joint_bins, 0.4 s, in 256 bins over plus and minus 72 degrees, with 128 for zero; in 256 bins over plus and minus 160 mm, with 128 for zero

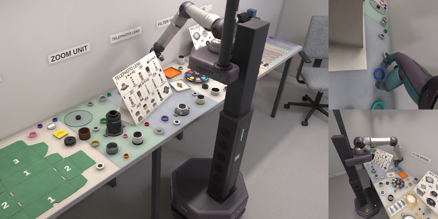R joints 18 90 17 59 35 36 -119, 618 30 31, 0 0 -100, 33 95 0, 54, tips 15 12 124, 23 82 125, 6 82 125, -10 40 66, -21 39 60. Torso joints 907. Base. Camera -742 1283 1056, 56 -60 -57, -72 -70 3

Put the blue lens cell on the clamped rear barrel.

128 130 128 126 128 128 128 145 128 128 128 128 128 128 128 128 128 128 128 128 128 128 128 128 128 128 128
